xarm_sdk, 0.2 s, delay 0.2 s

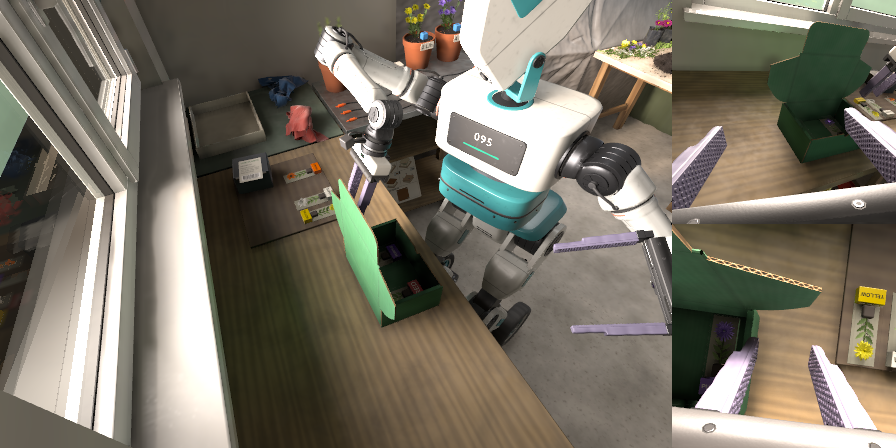R 421 -168 141, 33 -11 -94, -33 -94 -1, 55. L 363 333 254, 62 -72 -31, -63 -69 35, 128. Base. Camera 848 373 818, -38 -57 -73, -77 63 -10
right.set_servo_cartesian([420.5, -168.0, 140.8, -179.4, -20.3, -19.8])
right.set_gripper_position(362)
left.set_servo_cartesian([363.3, 333.1, 253.7, 131.2, -61.9, 2.9])
left.set_gripper_position(850)
base.move(0.0, 0.0, 0.0)

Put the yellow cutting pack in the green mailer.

right.set_servo_cartesian([401.5, -268.6, 131.3, -180.0, -20.1, -19.7])
left.set_servo_cartesian([363.4, 333.0, 253.6, 131.4, -61.8, 2.8])
